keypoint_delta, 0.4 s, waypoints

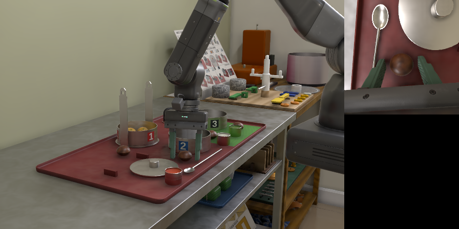R 35 385 1087, -4 99 -17, -97 0 23, 57. Base. Camera 406, 0 24 97, 100 0 0

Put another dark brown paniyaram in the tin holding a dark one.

R500500500481499504518499496 B500500500
